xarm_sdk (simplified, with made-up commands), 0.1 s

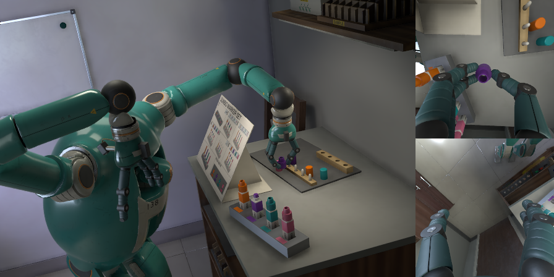R 307 -314 346, 0 0 -100, 0 100 0, 126, tips 0 -75 146, 12 74 147, -12 74 147. L 469 283 146, -10 9 -99, 83 56 -3, 20, tips 0 19 145, 12 -19 147, -12 -18 146. Base. Camera 861 -1082 832, -40 84 -37, 92 37 -14
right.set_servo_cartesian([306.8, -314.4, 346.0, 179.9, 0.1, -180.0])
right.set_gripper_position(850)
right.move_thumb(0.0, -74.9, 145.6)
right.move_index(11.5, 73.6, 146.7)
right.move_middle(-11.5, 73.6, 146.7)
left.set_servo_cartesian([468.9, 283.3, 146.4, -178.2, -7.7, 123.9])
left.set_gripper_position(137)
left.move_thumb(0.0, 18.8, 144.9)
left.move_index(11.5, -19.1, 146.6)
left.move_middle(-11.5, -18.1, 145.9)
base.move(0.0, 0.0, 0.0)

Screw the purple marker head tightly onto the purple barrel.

right.set_servo_cartesian([306.8, -314.5, 346.0, 179.9, 0.1, -180.0])
left.set_servo_cartesian([454.6, 233.7, 156.2, -177.9, -7.7, 133.6])
left.set_gripper_position(36)
left.move_thumb(0.0, 13.3, 143.4)
left.move_index(11.5, -13.2, 144.6)
left.move_middle(-11.5, -14.4, 144.9)
base.move(0.0, 0.1, 0.0)
